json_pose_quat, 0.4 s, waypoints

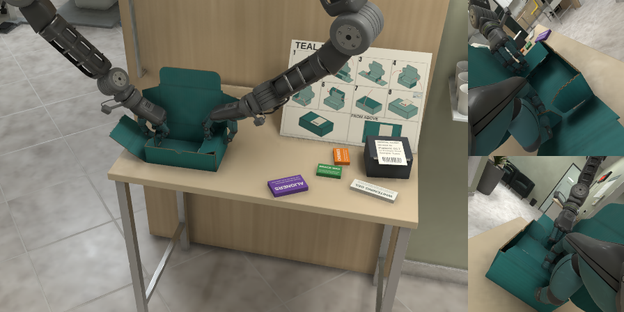R 80 -47 864, 2 26 -97, -19 95 25, 35, tips 15 21 124, 21 70 125, 4 71 125, -12 71 122. L 52 148 831, 18 2 -98, -18 98 -1, 0, tips 17 -41 106, 19 -56 107, 7 -45 63, -10 -43 55. Base. Camera -1166 -655 1807, 74 33 -59, 40 -92 -1
{"right": {"position": [0.080, -0.047, 0.864], "rotation": [0.022, -0.095, 0.987, 0.130], "gripper": 0.035, "thumb": [0.015, 0.021, 0.124], "index": [0.021, 0.070, 0.125], "middle": [0.004, 0.071, 0.125], "ring": [-0.012, 0.071, 0.122]}, "left": {"position": [0.052, 0.148, 0.831], "rotation": [0.093, -0.088, 0.992, 0.004], "gripper": 0.000, "thumb": [0.017, -0.041, 0.106], "index": [0.019, -0.056, 0.107], "middle": [0.007, -0.045, 0.063], "ring": [-0.010, -0.043, 0.055]}, "base": [0.000, 0.000, 0.000]}

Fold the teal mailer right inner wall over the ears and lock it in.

{"right": {"position": [0.079, -0.046, 0.857], "rotation": [0.030, -0.096, 0.992, 0.073], "gripper": 0.018, "thumb": [0.015, 0.029, 0.123], "index": [0.021, 0.066, 0.125], "middle": [0.004, 0.069, 0.125], "ring": [-0.012, 0.066, 0.122]}, "left": {"position": [0.047, 0.149, 0.826], "rotation": [0.090, -0.087, 0.992, 0.007], "thumb": [0.021, -0.058, 0.096], "index": [0.023, -0.040, 0.097]}}
